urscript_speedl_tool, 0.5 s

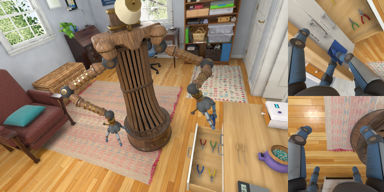R -431 1116 946, 0 100 0, 92 0 39, 195, tips 0 -110 179, 109 0 179, 0 109 179, -109 0 179. L 394 859 822, 52 83 -20, -77 56 30, 0, tips 0 11 182, 115 0 177, 0 -8 183, -116 0 177. Camera 1632, -9 58 81, 99 16 0

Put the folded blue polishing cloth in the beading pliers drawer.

speedl(in_tool([0.000, 0.000, 0.000, 0.00, 0.00, 0.00]), a=5) # right
rq_move(0) # right
set_thumb([0.000, 0.000, 0.000]) # right
set_index([0.000, 0.000, 0.000]) # right
set_middle([0.000, 0.000, 0.000]) # right
set_ring([0.000, 0.000, 0.000]) # right
speedl(in_tool([0.141, 0.074, 0.095, -0.25, -0.01, 0.00]), a=5) # left
rq_move(255) # left
set_thumb([0.000, 0.000, 0.000]) # left
set_index([0.000, 0.000, 0.000]) # left
set_middle([0.000, 0.000, 0.000]) # left
set_ring([0.000, 0.000, 0.000]) # left
